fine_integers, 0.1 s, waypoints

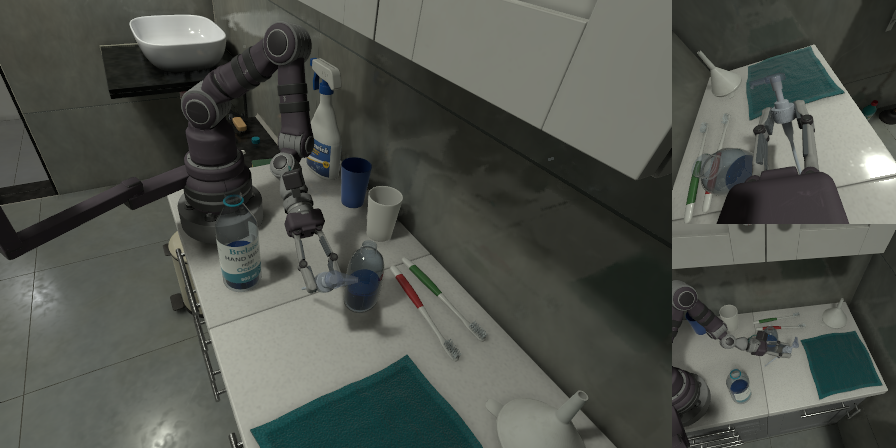R 350 -70 131, 82 -40 -41, -43 -90 3, 27. Camera 597 -366 542, -48 61 -63, 75 66 7
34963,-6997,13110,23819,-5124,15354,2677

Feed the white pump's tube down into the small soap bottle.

34812,-5094,16485,22350,-4850,17137,1457
